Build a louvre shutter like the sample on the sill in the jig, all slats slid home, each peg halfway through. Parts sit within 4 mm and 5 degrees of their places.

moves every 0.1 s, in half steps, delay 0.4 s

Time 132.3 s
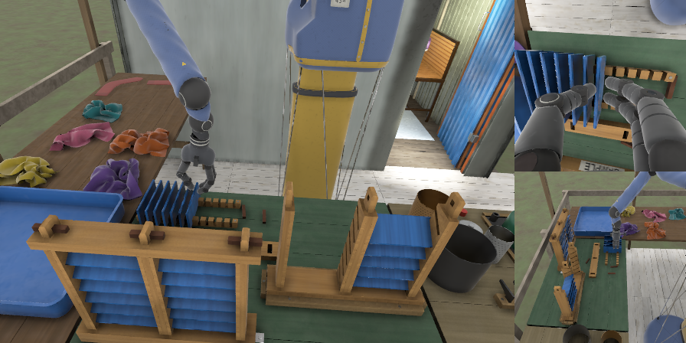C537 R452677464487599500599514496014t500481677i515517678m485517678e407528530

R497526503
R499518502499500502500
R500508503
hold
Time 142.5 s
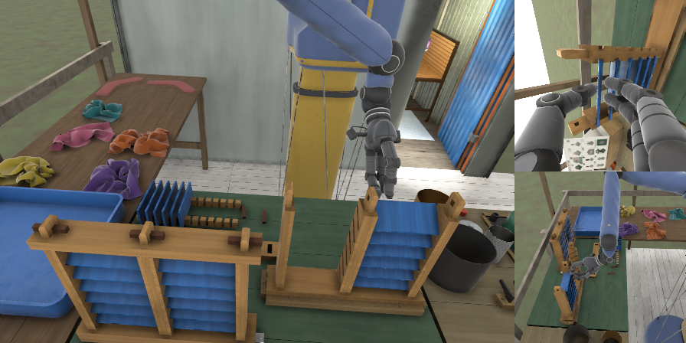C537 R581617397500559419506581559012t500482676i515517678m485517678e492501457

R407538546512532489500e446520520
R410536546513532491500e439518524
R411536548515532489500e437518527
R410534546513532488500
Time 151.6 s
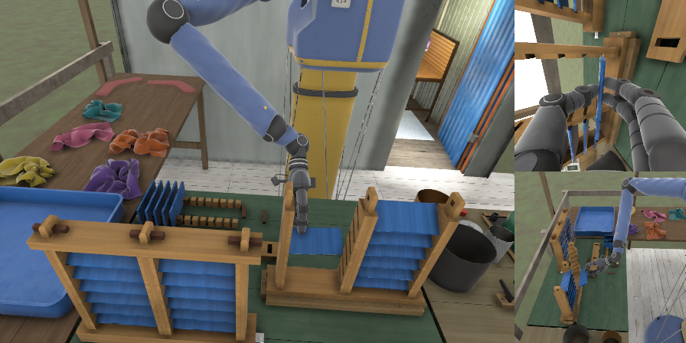C537 R537667406502557418503582557002t500488675i515513677m485513678e441547488

R501504490e494522513
R504506490499504502500
R507508485499506504500
R508514478499506504500
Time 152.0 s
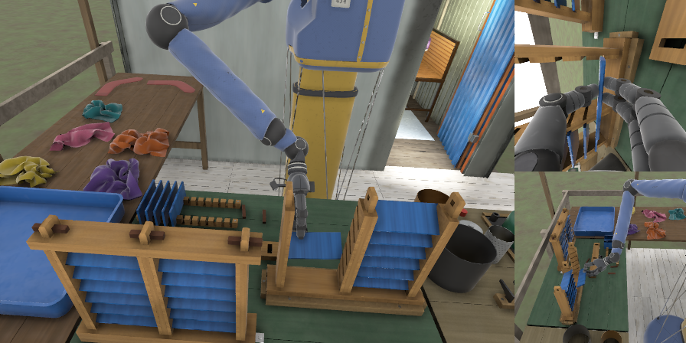C537 R536668404502557418504582557002t500488675i515513677m485513678e439552491

R505518473500504503500
R503520469
R502520464500502500500
R499518473
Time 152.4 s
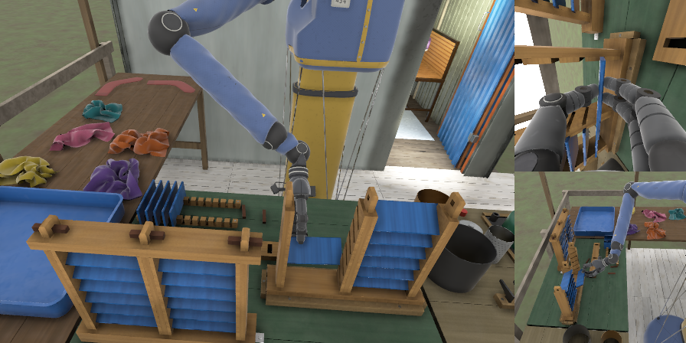C537 R536670401499557418504582557002t500488675i515513677m485513678e440556491

R502512483
R502502491
hold
hold
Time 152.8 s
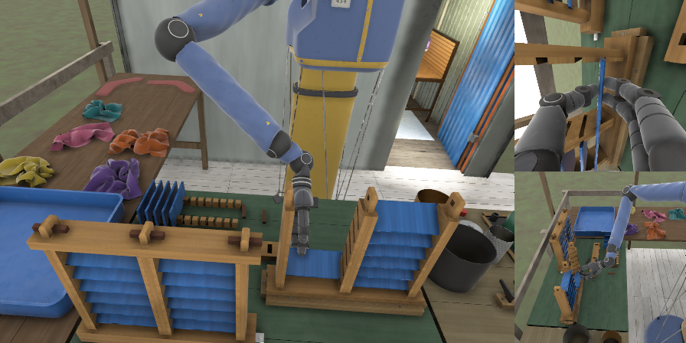C537 R537675393497557418504582557002t500488675i515513677m485513678e444560488

hold
Rt500509497i500492497m500491497
Rt500499500i500499500m500499500
Rt500498500i500501500m500501500
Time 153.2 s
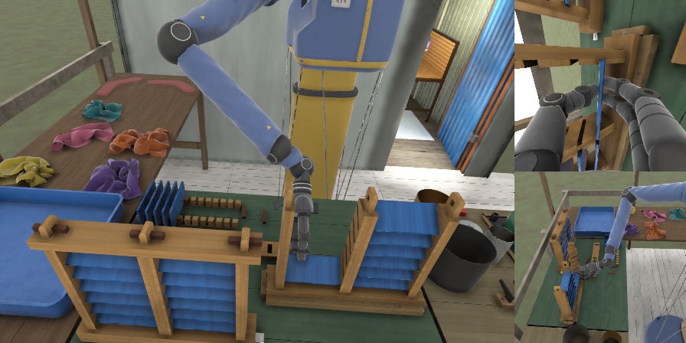C537 R536677391497557418504582557002t500488675i515513677m485513678e446561488

Rt500497500i500503500m500503500
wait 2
R503488515t500501500
R503472537t500499500m500501500
R500462555500502497500t500498501i500501500
R491458566504506490500t500497501m500501500e456482536
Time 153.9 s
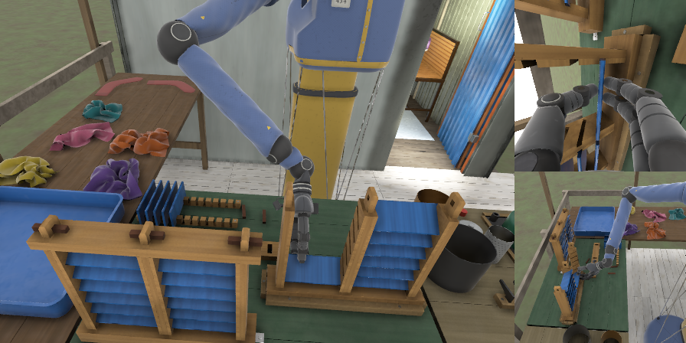C537 R537677390497557418504582557008t500485675i515515678m485515678e446561488

R478468563506510481500m500501500
R466482545508514472500t500498501
R456496536511516469500i500501501
R449498535512520471500
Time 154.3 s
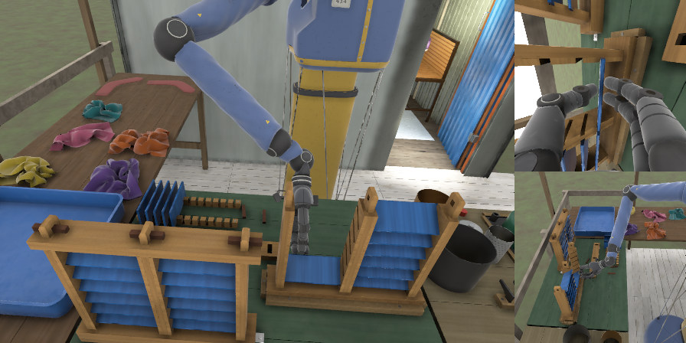C537 R536673397497557418505582557010t500484675i515516678m485516678e442559490

R443500538512522474500e452494562
R439498540514524475500e455488559
R436498543515526476500e456484557
R432498545515528479500
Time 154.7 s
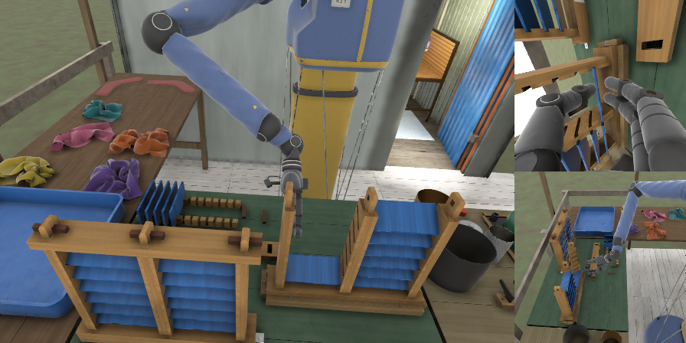C537 R529669408500563422526575561013t500482677i515517678m485517678e430558502

R431496546517528483500
R428498546519530484500
R427498548519530484500
R427498548519530487500e476474534
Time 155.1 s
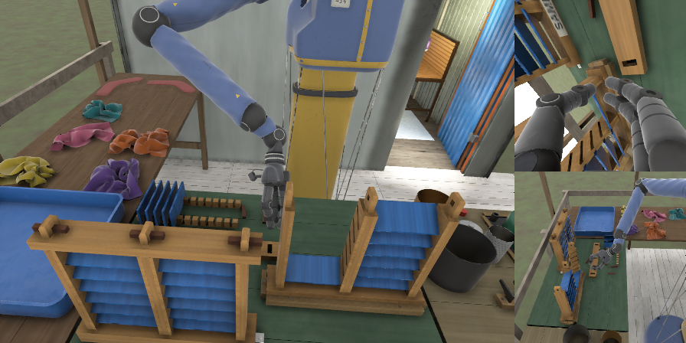C537 R516669416499570429550562560014t500481677i515518678m485517678e419556515

R424496548520532489500e478470529
R423496550522532490500e481474528
R423498550522532490500e481478531
R421498548523532491500e482476527
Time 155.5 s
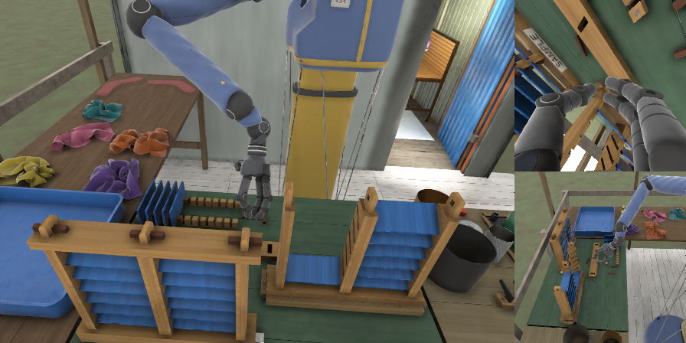C537 R500669426495579438570547554014t500481677i515518679m485517678e412553526

R420498550522532493500e483474525
R420496550522532493500
R423496550524532494500
R420498550525532495500
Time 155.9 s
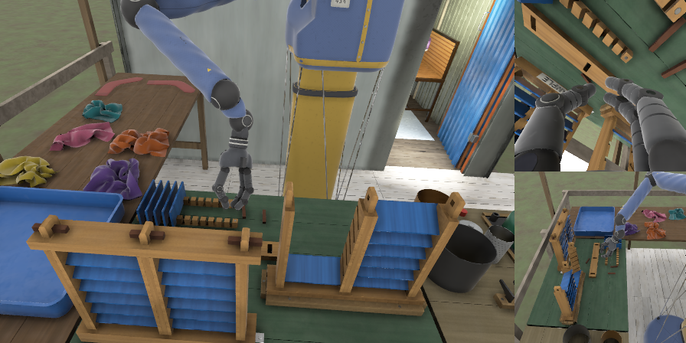C537 R482670437490587452585533542014t500481677i515518679m485517678e407547534

R420498550525530495500
R420498550522530496500
R424500548522530496500
R427506545522528496500
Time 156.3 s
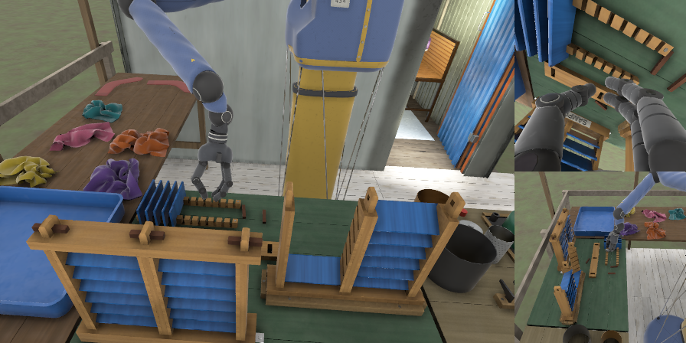C537 R464670448486594469594522525014t500481677i515518679m485517678e403542540

R443516535518522497500e501496496
R465530522513514500500e504506490
R482528511e506512487
R495514506502502501500
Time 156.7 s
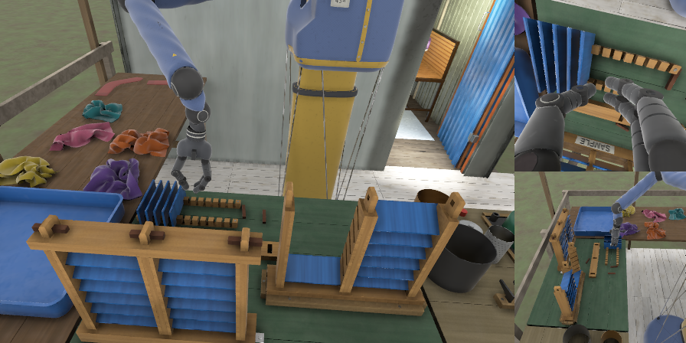C537 R447670459486598489599515506014t500481677i515518679m485517678e401540546

hold
R503494503
hold
hold
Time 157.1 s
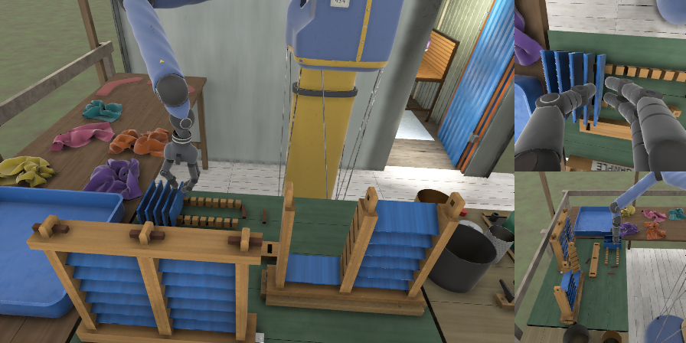C537 R437676464487599500599513496014t500481677i515518679m485517678e401540546

hold
R501496498
hold
hold
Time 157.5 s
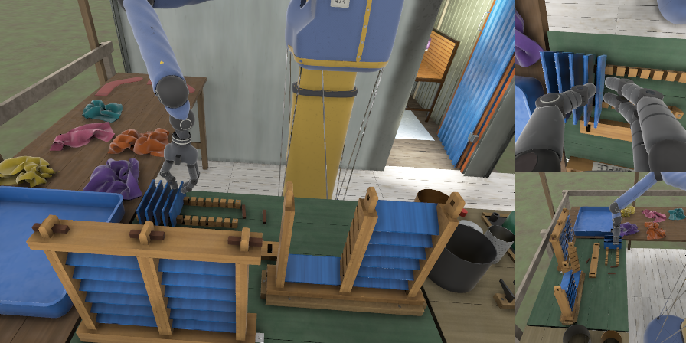C537 R437677465486599499599514495014t500481677i515518679m485517678e401540546

hold
R502514504502502501500
R499528507
R499530507
R499520504500500500500
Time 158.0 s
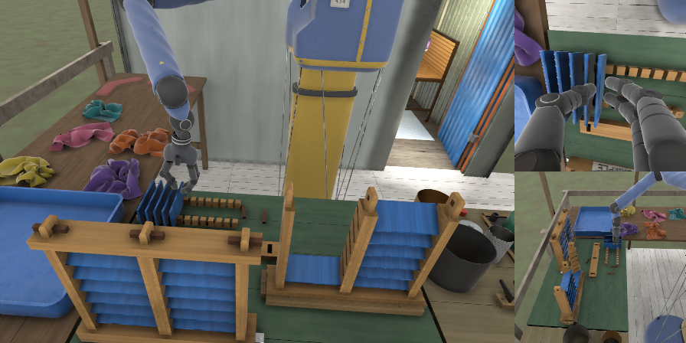C537 R437677464486599500599514495014t500481677i515518679m485517678e401540546

R500508503
R500502503t500497501
Rt500502501i500495500m500495500
Rt500503501i500494500
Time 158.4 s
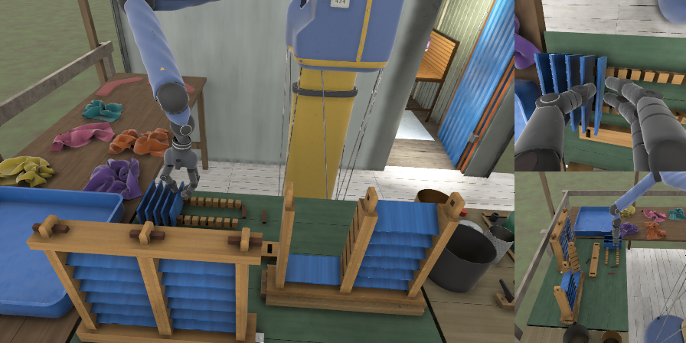C537 R437682465486599501599514495013t500482676i515518679m485517678e402542544

Rt500503501i500494500m500495500
Rt500499500i500498499m500499499
Rt500507497i500493497m500493497
Rt500515492i500487494m500487494
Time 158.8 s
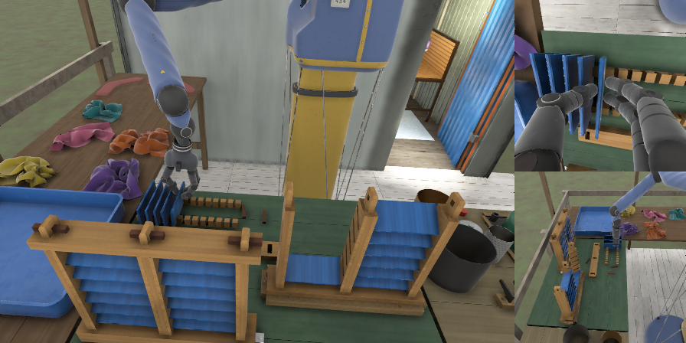C537 R437683465486599501599514495010t500484676i515517679m485517678e402543544

R502494501t500521489i500483492m500483492
R503474503t500520490m500484493
R504448501
R510424501
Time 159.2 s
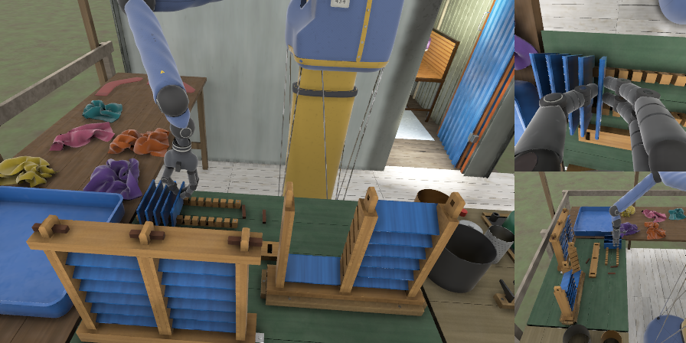C537 R436683465486599501599514495004t500487676i515513678m485514678e402543544

R520410499502498501500
R540418487498490506500m500484493
R559434474492480509500e507484474
R571460469490472512500
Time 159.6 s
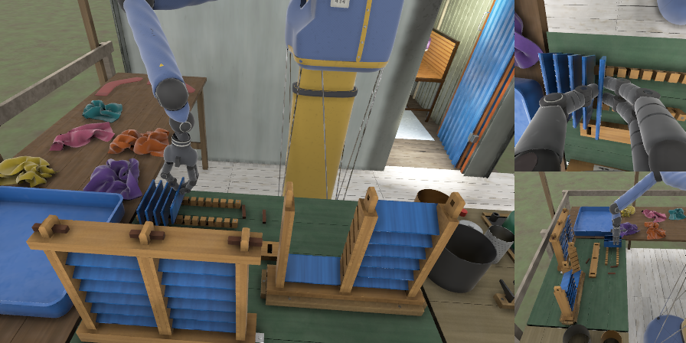C537 R437676465486599500599514495002t500488675i515513678m485513677e401541546

R575480465488470514500
R575490465488468514500
R574490466487468512500
R576490468485468514500
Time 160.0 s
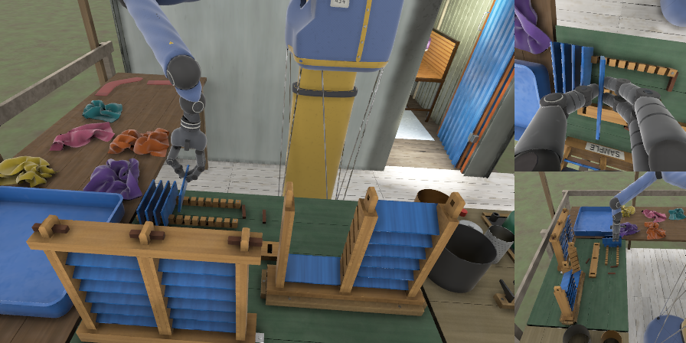C537 R446661461482598494598518504002t500488675i515513678m485513678e401536545

R574490469485468514500
R574490466485468514500e524510454
R575490465485468514500
R575490465485468514500
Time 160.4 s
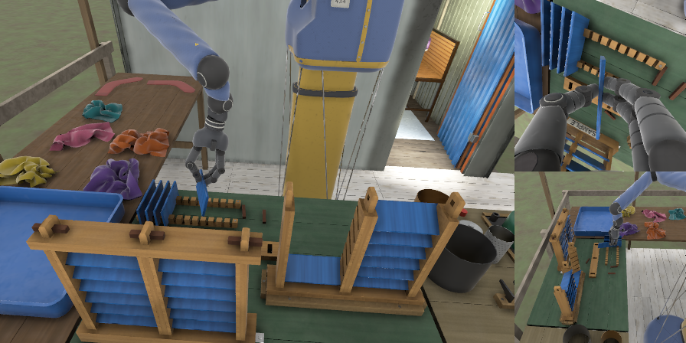C537 R461659453475595480592529525002t500488675i515513678m485513678e405539535

R573492468485468514500
R573490468485468514500
R571490466485468514500
R573490465487468512500e518514476
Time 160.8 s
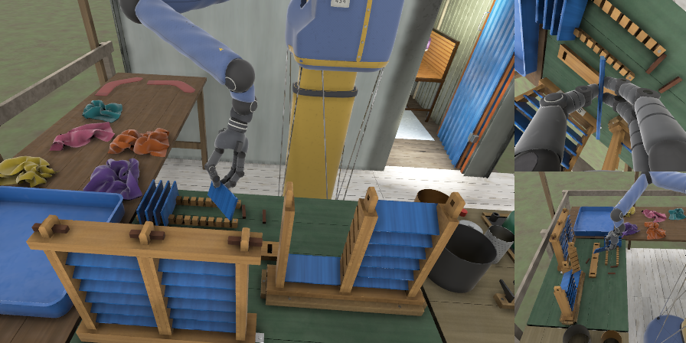C537 R477657445473589464580542542002t500488675i515513678m485513678e411541523

R574490466485468511500e516510482
R574490466484468513500
R573490468484468513500
R574490466484468513500
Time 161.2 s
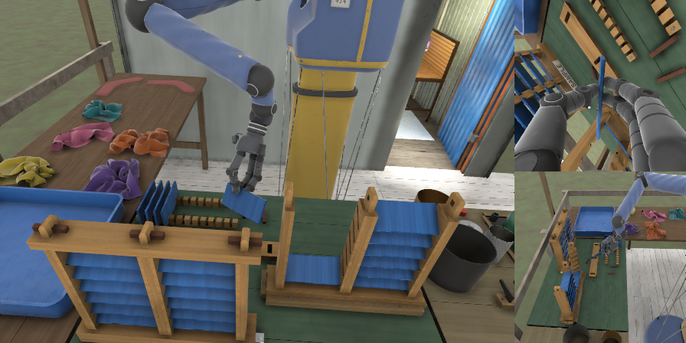C537 R493656437474582449563554555002t500488675i515513678m485513678e417546514

R574490466487466512500e502492494
R571488466487466512500e501476490
R573486465484466513500e507464480
R571488464484466513500
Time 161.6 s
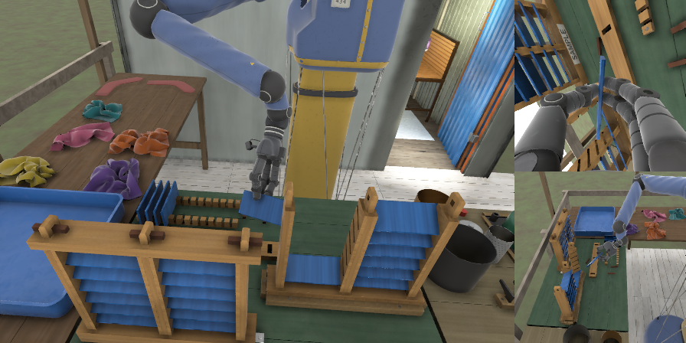C537 R508654428480574435544566561002t500488675i515513678m485513678e422549508

R567488463485466511500
R558494460487472509500e527464457
R545500460489478506500e522498474
R530510460492484503500e516510485
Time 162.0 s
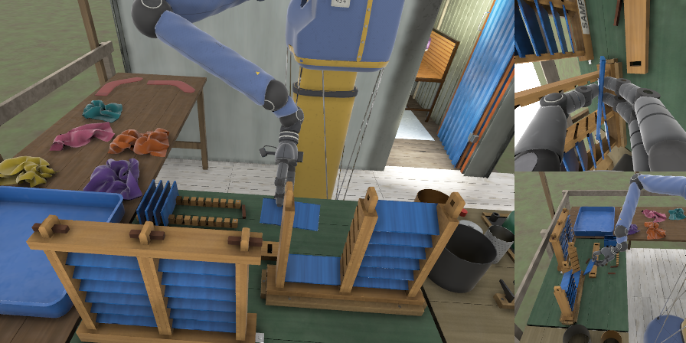C537 R524653420489565425521575562002t500488675i515513678m485513678e426547503

R516514466494490500500
R507508480
hold
hold
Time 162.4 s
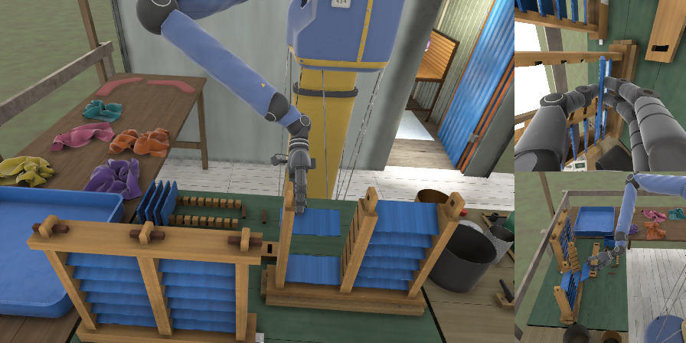C537 R536653412499559419504581559002t500488675i515513678m485513678e432542494

hold
hold
hold
R504500493
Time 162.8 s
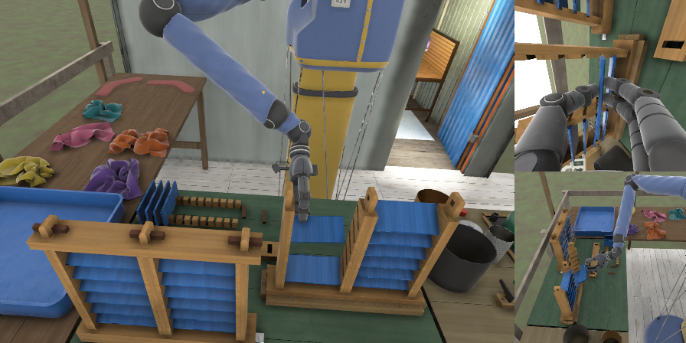C537 R537655408501558418503582558002t500488675i515513678m485513678e435543492

R505504485500502497500
R503504484
R499502489
R498502493
R500504494
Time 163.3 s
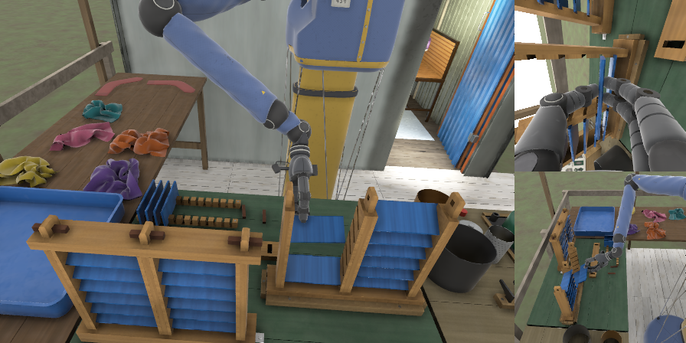C537 R537655407502557418503582557002t500488675i515513678m485513678e435543492

R499504492
R499504492
R502508489499504502500
R506510484499508504500
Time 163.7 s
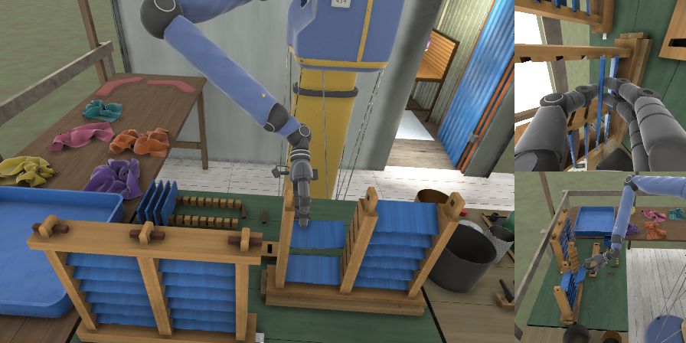C537 R537657404502558418504582558002t500488675i515513678m485513678e436545491

R508514478500506506500
R506516471500504503500
R502520467
R499520467e517508486
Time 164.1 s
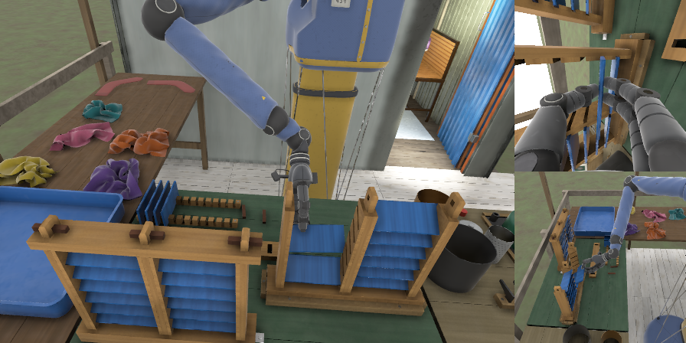C537 R536659401501557418505582557002t500488675i515513678m485513678e437546490

R501516474
R502510483
R501504493
R501498498
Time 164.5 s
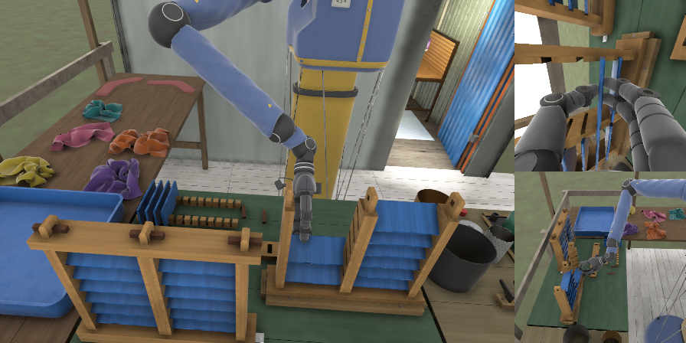C537 R537663395496557418505582557002t500488675i515513678m485513678e442550487

hold
hold
R503498500t500514494i500487495m500487495
Rt500505498i500496498m500496498
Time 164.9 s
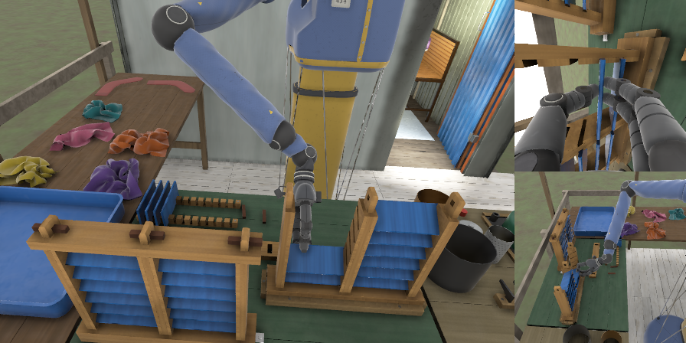C537 R537666391496557418505582557002t500488675i515513678m485513678e444551485

Rt500499500i500501500m500501500
Rt500498500i500502500m500502500
Rt500497500i500503500m500502500
Ri500502500m500502500
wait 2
R502494507
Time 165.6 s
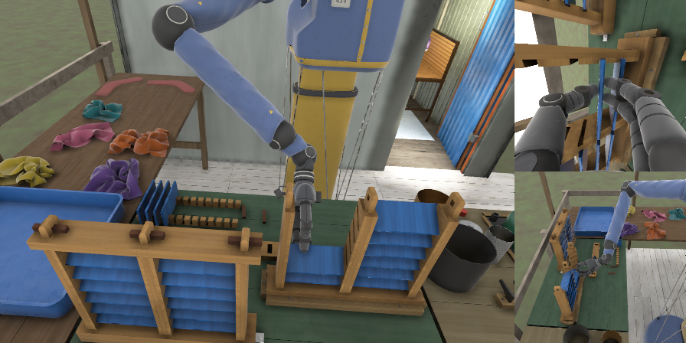C537 R537666390496557418505582557006t500487675i515515678m485515678e444551485

R503482524
R502468544
R490462560501506498500t500498501i500501500
R477466570505512497500t500497501
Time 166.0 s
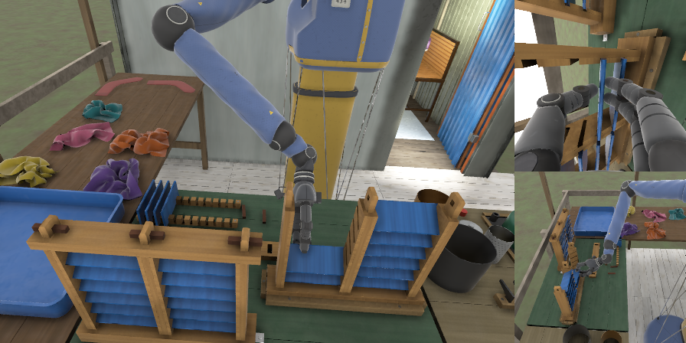C537 R537666390496557418505582557009t500485675i515516678m485517678e444551485

R455480567509520492500
R436494559512528486500e449538572
R426504552513532485500
R424506548513532488500t500499500
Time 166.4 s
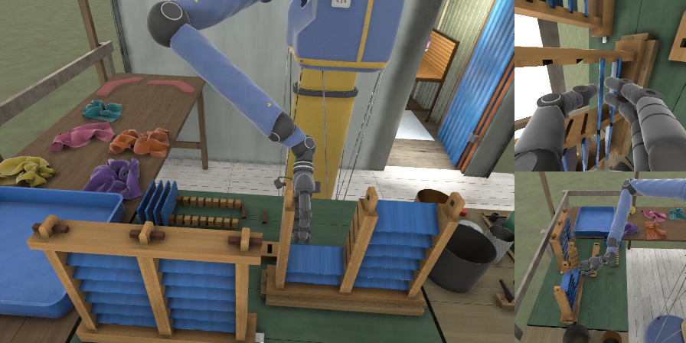C537 R536661398496558418506582557010t500484675i515517678m485517678e440549489

R424508548513532488500
R425506547515534486500
R425506547515534486500m500501500e484522537
R423506547515534489500e485506524
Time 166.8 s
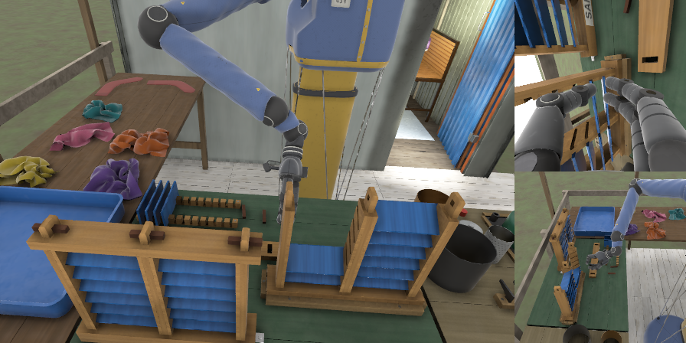C537 R523659411487565425524576561013t500482676i515517678m485517678e428556503

R421506545515534489500
R421508545516534487500
R420508547516534487500
R423506547515534486500
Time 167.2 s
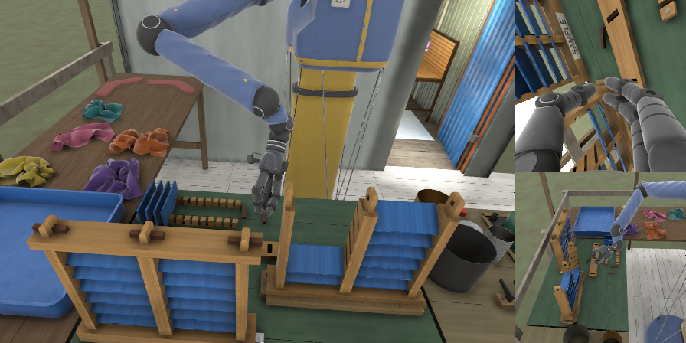C537 R506661421478573436546566560013t500481676i515517678m485517678e422563515

R423504547515534486500e473474535
R423504547516532487500
R423504547516532487500
R423506547515532486500
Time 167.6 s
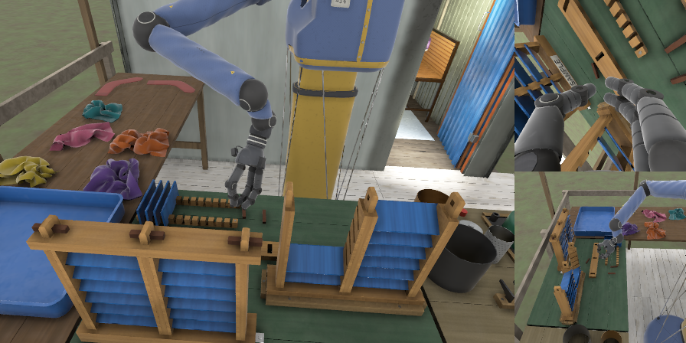C537 R488663431473582450565554553014t500481676i515517678m485518678e417562522

R423506547513532488500
R424504545513532488500
R423504547515532486500
R421504548515532486500
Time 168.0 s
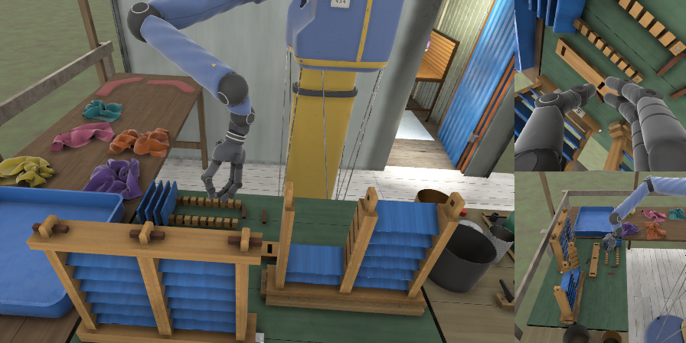C537 R471665441472589465582542540014t500481676i515517678m485518678e411557531

R423504547513530485500e479470545
R424506545513530485500
R429510542512528486500
R439518537511524491500
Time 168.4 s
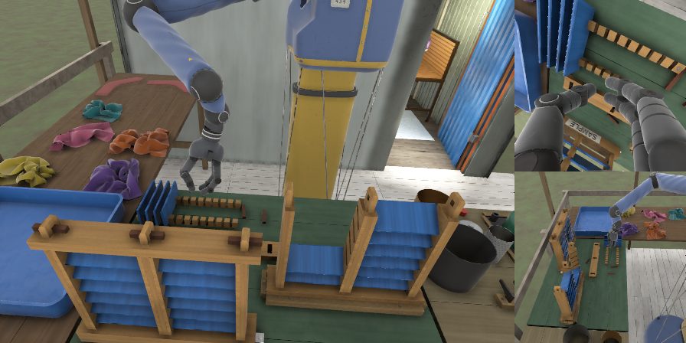C537 R453667451475595481593529523014t500481676i515517678m485518678e405552541

R458528524508518494500
R477532514504510495500
R492520509501504498500
hold
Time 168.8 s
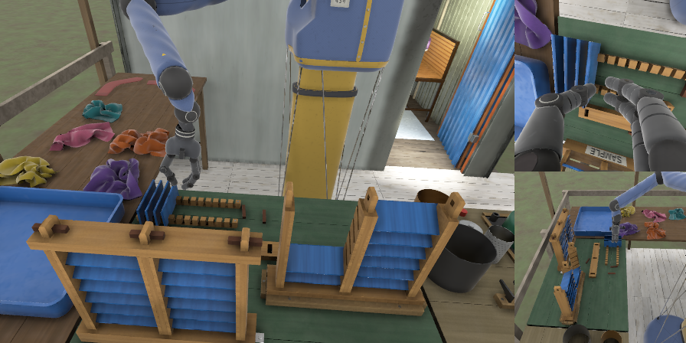C537 R437669461483598495598518503014t500481676i515517678m485518678e401546551

R502496501
R502496501
R502498501
R500510503
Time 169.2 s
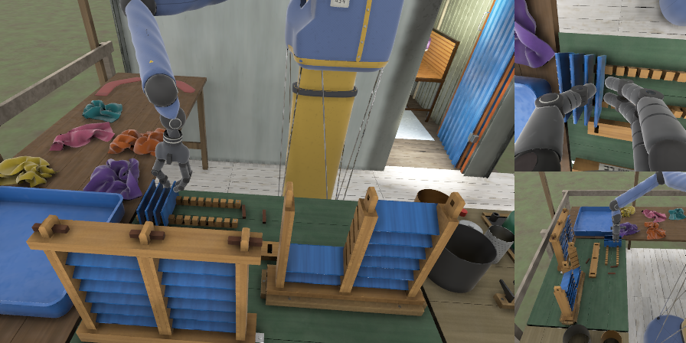C537 R430676465486599501599514495014t500481676i515517678m485518678e400547553

R500522503
R500524503
R500518503
R502514504
R500512503t500499501
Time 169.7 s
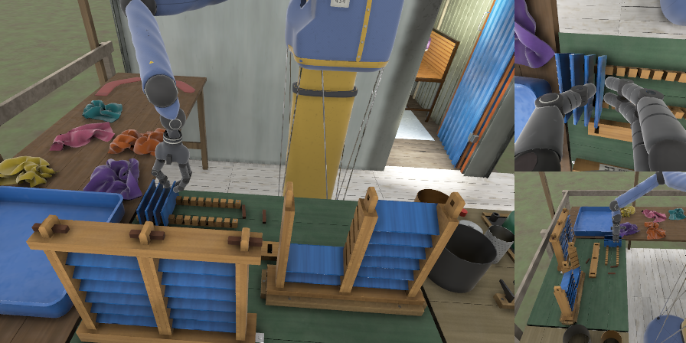C537 R430677465486599501599514495014t500481676i515517678m485518678e400548553

hold
hold
Rt500501501i500496500m500496500
Rt500503501i500495500m500495500
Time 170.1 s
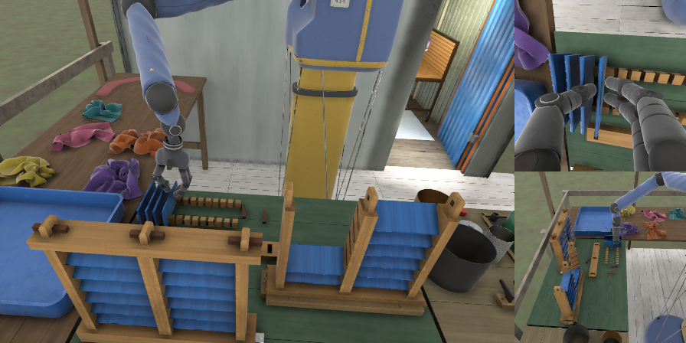C537 R429682465486599501599514495013t500483676i515517678m485518678e401550552

Ri500495500
Rt500499501i500499500m500495500
Rt500503499i500496499m500497499
Rt500511495i500490496m500491496
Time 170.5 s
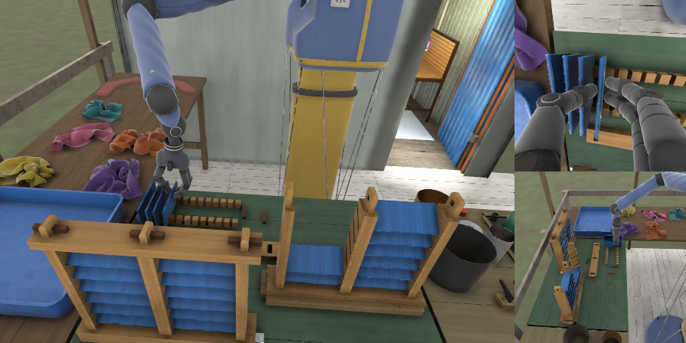C537 R429682465486599501599514495010t500484676i515517678m485517678e401550552

Rt500519490i500484493m500486493
Rt500521489i500484492m500484492
R503492503i500483493m500484493
R503474503
R504450501
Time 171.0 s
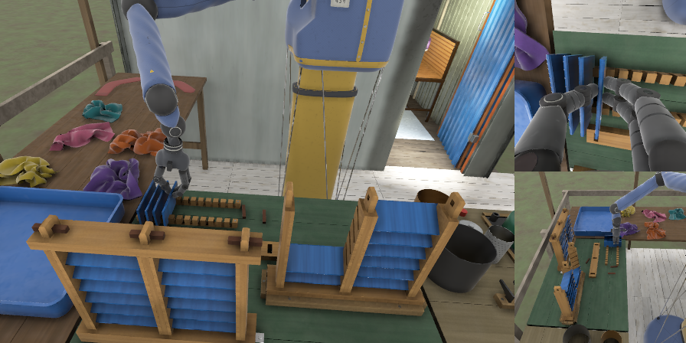C537 R429683465486599501599514495004t500487676i515513678m485513678e401550552

R510424501
R518412500499498502500
R542416488496490505500
R562428477493480508500
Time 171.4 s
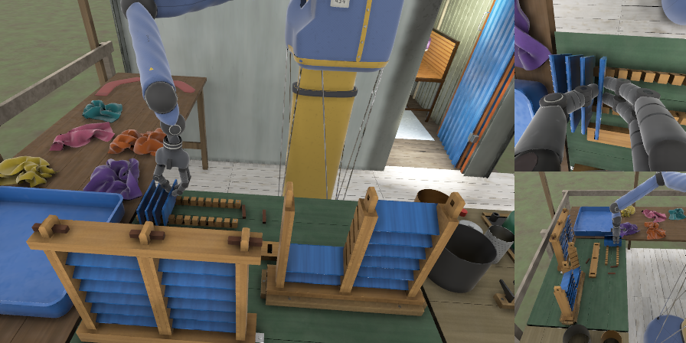C537 R429680465486599501599514495002t500488675i515513678m485513677e401549553

R576452468490474512500e509498465
R581472464488470514500
R581482464487468515500
R580484466487468515500
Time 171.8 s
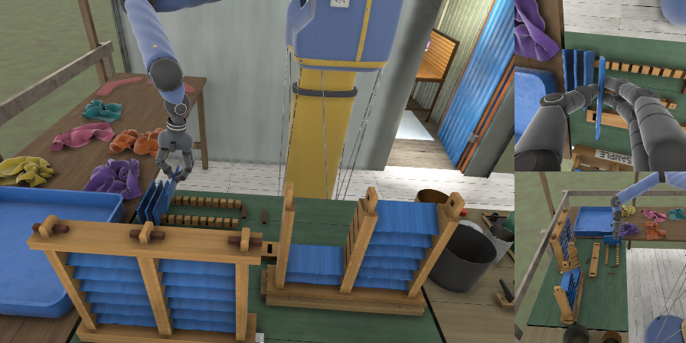C537 R435662463484599497599516500002t500488675i515513678m485513678e399544555

R580482466485468514500e517506456
R580482466487468512500e519496450
R580482466487468512500
R580482466485468514500
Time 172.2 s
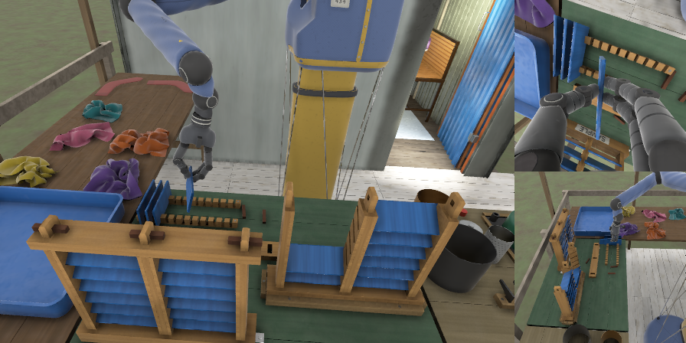C537 R452657455476596483594527520002t500488675i515513678m485513678e402546546

R580482466485470514500
R580482466485468514500
R580484466485468514500
R580482466485468514500
